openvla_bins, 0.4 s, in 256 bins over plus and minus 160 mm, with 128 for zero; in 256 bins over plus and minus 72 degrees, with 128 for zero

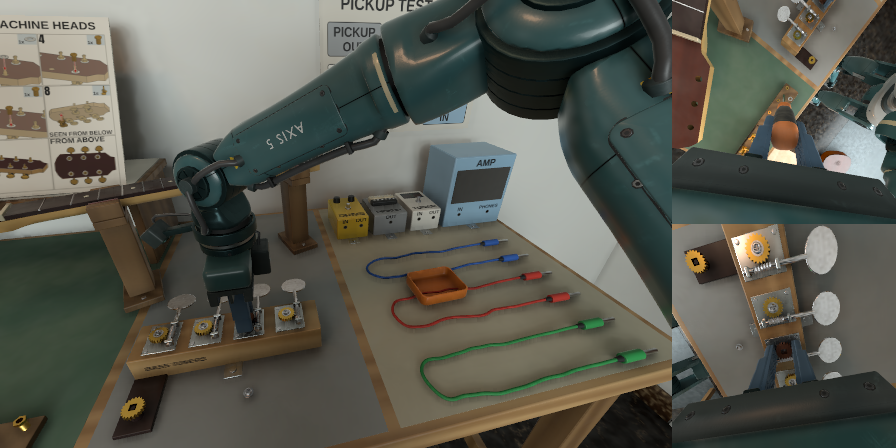R -129 127 412, 0 87 49, -22 -48 85, 22. L -420 16 200, 23 82 52, 59 31 -74, 28. Base. Camera 374, 0 -87 -49

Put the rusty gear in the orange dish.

164 103 131 128 128 128 41 128 128 128 128 128 128 0 128 128 128
